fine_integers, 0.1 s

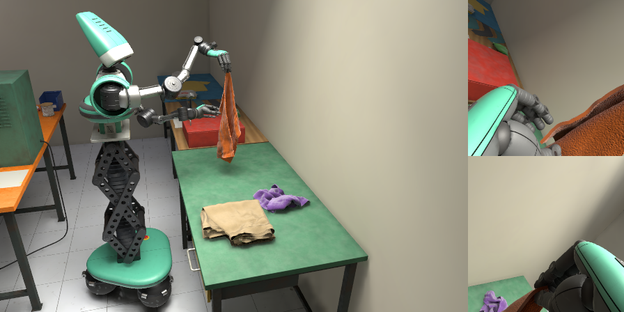R 603 -58 1414, 32 -38 -87, 55 -67 49, 0, tips 15 38 125, 22 52 126, 4 48 126, -12 47 121, -27 49 110. L 552 -31 1179, 97 -15 -20, -15 -99 0, 28, tips 15 -25 124, 21 -68 125, 4 -68 125, -13 -69 122, -28 -71 109. Base. Camera 134 -1943 1841, 23 87 -43, 97 -25 1
60302,-5844,141423,24891,8943,2386,0,1474,3769,12470,2151,5193,12615,361,4822,12632,-1228,4663,12133,-2715,4911,10967,55156,-3058,117853,23601,-1823,19173,2794,1484,-2501,12435,2095,-6787,12522,390,-6804,12511,-1267,-6913,12204,-2801,-7127,10947,0,0,0

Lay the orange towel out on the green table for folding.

60311,-5806,141452,24896,8941,2381,0,2030,7526,10537,1851,2743,11398,523,3605,11936,-1228,4718,12133,-2711,4948,10964,56178,-2967,117747,23609,-1839,19153,2781,1486,-2479,12478,2092,-6778,12540,392,-6796,12557,-1270,-6907,12207,-2794,-7112,10946,2,5,1
